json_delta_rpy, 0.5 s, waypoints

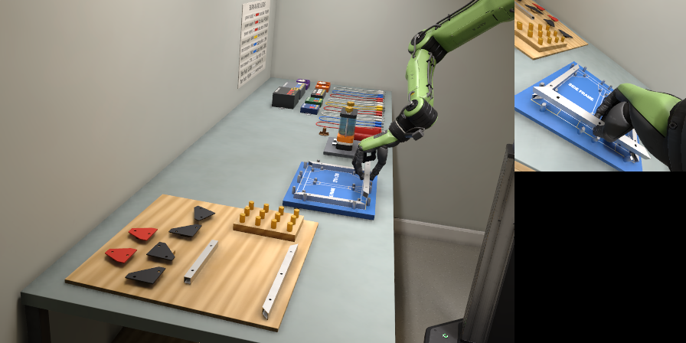R 237 -505 63, 0 -5 -100, 13 -99 5, 9, tips 14 35 124, 23 59 125, 5 59 125, -10 43 56. Base. Camera 1661 -326 592, -88 -31 -36, -36 93 7

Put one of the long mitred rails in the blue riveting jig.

{"arm": {"position": {"x": 2.7, "y": -3.0, "z": -5.7}, "rotation": {"roll": 0.2, "pitch": -0.1, "yaw": -0.6}, "grip": 0.00, "thumb": {"thumb_x": 3.5, "thumb_y": 27.3, "thumb_z": -11.7}, "index": {"index_x": -2.1, "index_y": -14.7, "index_z": -5.7}, "middle": {"middle_x": -0.1, "middle_y": -13.4, "middle_z": -6.0}, "ring": {"ring_x": 0.0, "ring_y": 0.0, "ring_z": -0.1}}}
